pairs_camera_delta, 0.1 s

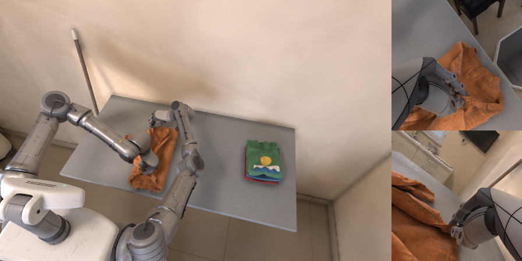R -239 -25 1379, -43 48 76, -88 -41 -24, 0, tips 19 51 131, 25 63 135, 7 59 134, -11 57 131. L -261 191 1184, -54 43 72, -82 -47 -34, 0, tips 18 -49 132, 30 -60 135, 6 -59 135, -11 -54 131. Base. Camera 1104, 1 -62 -79

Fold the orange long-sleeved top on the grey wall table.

R: position x=+3 y=+3 z=+2 rotation rx=+0.3 ry=-1.8 rz=+0.7 thumb thumb_x=+2 thumb_y=+24 thumb_z=-13 index index_x=-4 index_y=-21 index_z=-9 middle middle_x=-1 middle_y=-9 middle_z=-4 ring ring_x=+0 ring_y=+0 ring_z=+0 | L: position x=+9 y=+7 z=+6 rotation rx=+0.6 ry=-1.6 rz=+1.3 grip=+1 thumb thumb_x=+3 thumb_y=-28 thumb_z=-15 index index_x=-9 index_y=+19 index_z=-9 middle middle_x=+0 middle_y=+11 middle_z=-5 ring ring_x=+0 ring_y=+0 ring_z=+0 | base forward=+0 left=+0 turn_left=+0.0
